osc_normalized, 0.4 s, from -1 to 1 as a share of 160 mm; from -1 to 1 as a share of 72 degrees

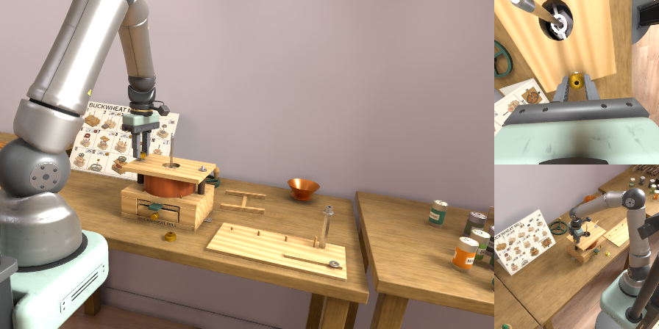R 480 21 182, 0 0 -100, -97 24 0, 28. Base. Camera -475 -470 499, 94 16 -30, 20 -98 10

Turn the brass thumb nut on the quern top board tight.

[0.001, -0.005, -0.002, 0.000, 0.000, -0.661, 0.66, 0.000, 0.000, 0.000]
